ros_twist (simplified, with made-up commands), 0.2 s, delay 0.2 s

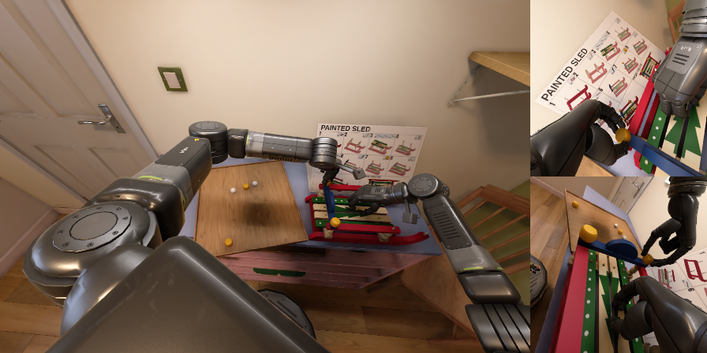R 527 -49 79, 1 0 -100, -1 100 0, 16, tips 15 32 124, 24 62 125, 7 63 125, -10 40 66, -22 39 59. L 537 96 147, 0 0 -100, -100 9 0, 20, tips 16 -29 124, 24 -64 125, 6 -64 125, -10 -40 63, -21 -40 57. Base. Head 34 49. Camera 55 46 656, 54 37 -75, 57 -82 0

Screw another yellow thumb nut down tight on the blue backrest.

right_twist: {linear: {x: 0.000, y: 0.000, z: 0.000}, angular: {x: 0.00, y: 0.00, z: 0.00}}
right_gripper: {position: 0.026}
right_thumb: {thumb_x: 0.000, thumb_y: 0.000, thumb_z: 0.000}
right_index: {index_x: 0.005, index_y: -0.002, index_z: -0.001}
right_middle: {middle_x: 0.000, middle_y: 0.000, middle_z: 0.000}
right_ring: {ring_x: 0.000, ring_y: 0.000, ring_z: 0.000}
right_little: {little_x: 0.000, little_y: 0.000, little_z: 0.000}
left_twist: {linear: {x: 0.000, y: 0.000, z: 0.003}, angular: {x: 0.00, y: 0.01, z: -1.45}}
left_gripper: {position: 0.004}
left_thumb: {thumb_x: 0.000, thumb_y: 0.000, thumb_z: 0.000}
left_index: {index_x: 0.000, index_y: 0.000, index_z: 0.000}
left_middle: {middle_x: 0.000, middle_y: 0.000, middle_z: 0.000}
left_ring: {ring_x: 0.000, ring_y: 0.000, ring_z: -0.007}
left_little: {little_x: 0.000, little_y: 0.000, little_z: 0.000}
cmd_vel: {linear: {x: 0.000, y: 0.000}, angular: {z: 0.00}}
head: {pan: 0.00, tilt: 0.00}
